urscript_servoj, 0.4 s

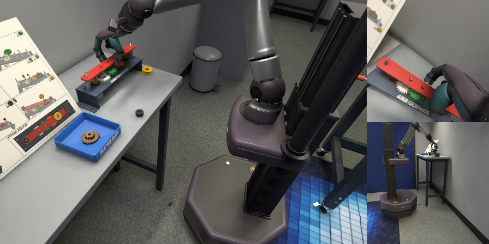R joints 44 36 78 93 -69 56 60, 615 72 926, 2 0 -100, 99 -14 2, 40, tips 15 19 124, 24 74 125, 6 74 125, -10 41 63, -22 40 57. Torso joints 492. Base. Camera 229 742 1357, 11 -72 -68, -96 -25 10
servoj([0.7638, 0.6240, 1.3677, 1.6226, -1.2001, 0.9832, 1.0386])
rq_move(148)
set_thumb([0.015, 0.019, 0.124])
set_index([0.024, 0.074, 0.125])
set_middle([0.006, 0.074, 0.125])
set_ring([-0.010, 0.041, 0.063])
set_little([-0.022, 0.040, 0.057])
set_torso([0.492])
set_base([0.000, 0.000, 0.0000])

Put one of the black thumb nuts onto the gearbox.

servoj([0.7816, 0.5826, 1.4151, 1.5641, -1.1253, 1.0425, 0.9713])
rq_move(147)
set_index([0.024, 0.075, 0.125])
set_ring([-0.010, 0.041, 0.066])
set_little([-0.021, 0.040, 0.059])
set_base([0.000, 0.000, -0.0002])
